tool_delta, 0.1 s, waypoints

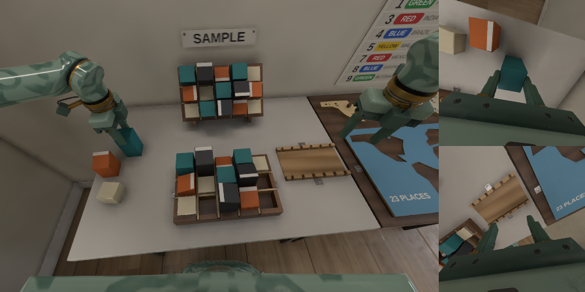R 354 348 274, 0 100 0, 96 0 -26, 62. L -302 432 346, 0 100 0, -11 0 99, 48. Base. Camera 528, 0 82 57, 100 0 0

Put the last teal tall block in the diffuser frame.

R501500501 L500500500500501500460 B500500500
